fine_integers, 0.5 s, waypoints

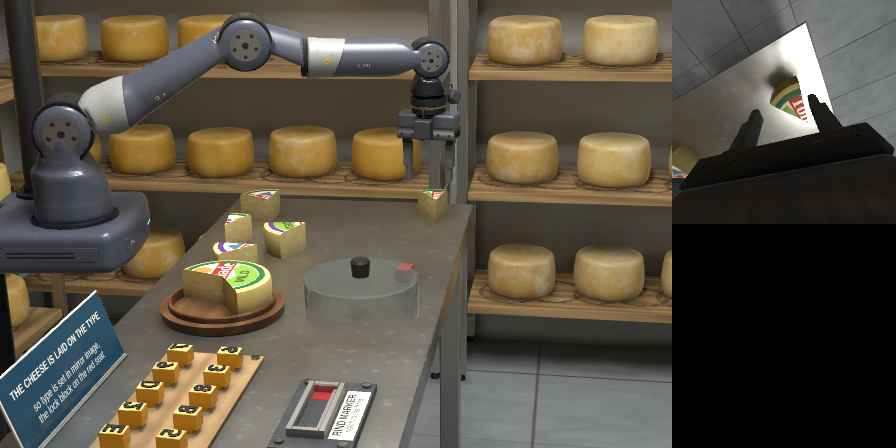R 726 97 81, 0 0 -100, 96 -29 1, 67. Base. Camera 707 -1968 655, -7 95 -31, 100 7 -3
72630,9736,8108,25216,18632,15,6683,0,0,0

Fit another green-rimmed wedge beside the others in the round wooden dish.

73127,10434,7804,25369,18528,152,6683,1,-6,1
